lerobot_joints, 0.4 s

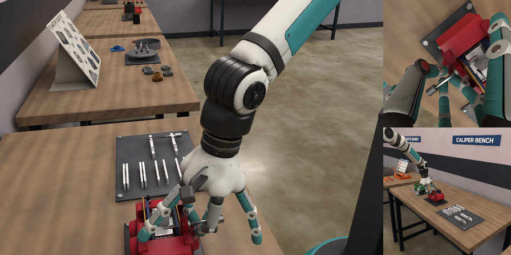R joints 20 75 53 -7 41 117, 757 -269 84, 16 -14 -98, -67 -74 0, 11, tips 0 -12 143, 96 -31 142, 4 11 144, -14 8 145, -95 -31 142. Torso joints 913. Base. Camera 1119 2 499, -70 -55 -45, -61 79 -1
{"j1.pos": 19.7, "j2.pos": 74.6, "j3.pos": 53.2, "j4.pos": -6.9, "j5.pos": 40.7, "j6.pos": 117.2, "grip.pos": 7, "thumb_x.pos": 0.0, "thumb_y.pos": -11.6, "thumb_z.pos": 143.4, "index_x.pos": 95.9, "index_y.pos": -31.1, "index_z.pos": 142.5, "middle_x.pos": 3.8, "middle_y.pos": 11.3, "middle_z.pos": 143.5, "ring_x.pos": -14.5, "ring_y.pos": 7.7, "ring_z.pos": 144.5, "little_x.pos": -95.0, "little_y.pos": -30.9, "little_z.pos": 142.0, "t1.pos": 912.9, "forward.pos": 0.0, "left.pos": 0.0, "turn_left.pos": 0.0}

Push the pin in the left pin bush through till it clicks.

{"j1.pos": 19.5, "j2.pos": 73.7, "j3.pos": 54.7, "j4.pos": -7.0, "j5.pos": 40.3, "j6.pos": 117.5, "grip.pos": 17, "thumb_x.pos": 0.0, "thumb_y.pos": -21.1, "thumb_z.pos": 145.5, "index_x.pos": 112.3, "index_y.pos": -36.4, "index_z.pos": 129.8, "middle_x.pos": 12.3, "middle_y.pos": 17.2, "middle_z.pos": 146.3, "ring_x.pos": -12.7, "ring_y.pos": 17.5, "ring_z.pos": 146.4, "little_x.pos": -111.8, "little_y.pos": -36.0, "little_z.pos": 129.9, "t1.pos": 912.8, "forward.pos": -0.1, "left.pos": 0.2, "turn_left.pos": 0.0}
